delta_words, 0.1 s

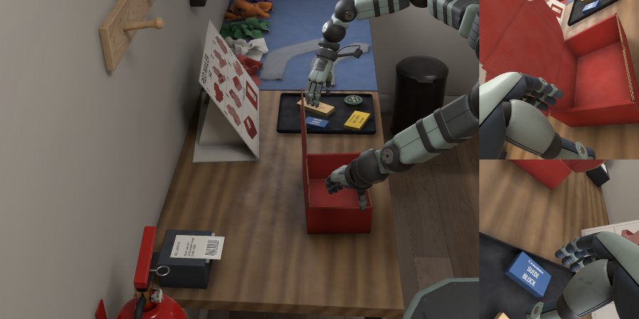R 199 1012 1786, 1 100 1, -56 1 -83, 66, tips 12 0 104, 18 79 105, 3 79 105, -11 79 102. L 206 954 1221, 10 98 15, 55 7 -84, 69, tips 12 2 105, 17 -80 106, 3 -80 105, -10 -81 102. Base. Camera 1105, -3 57 82, 100 5 0

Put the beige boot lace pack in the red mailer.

R left 5 down 12 away 53 cw 4 open 1t500500500i500500500m500500500r500500500 L down 1 tipaway 0 open 1t500501500i500500500m500500500r500501500 B500500500
